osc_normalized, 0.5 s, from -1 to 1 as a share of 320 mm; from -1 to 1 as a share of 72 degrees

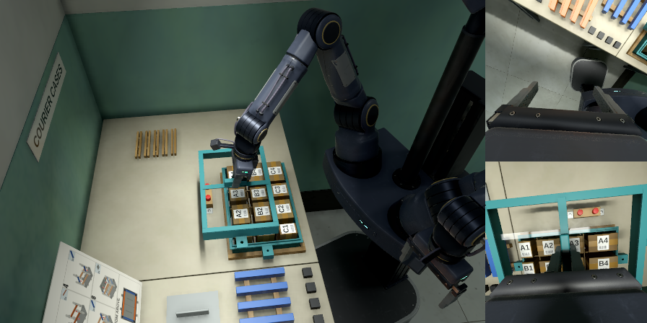R 487 -204 170, 21 -7 -98, -35 -94 -1, 16. L 288 333 311, 0 0 -100, 0 -100 0, 110. Base. Camera 820 522 1135, -30 -60 -74, -90 45 0

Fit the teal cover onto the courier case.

[-0.197, 0.068, -0.075, -0.003, 0.003, 0.006, 1.00, 0.000, 0.001, 0.000, 0.000, 0.000, 0.000, -1.00, 0.000, 0.000, 0.000]
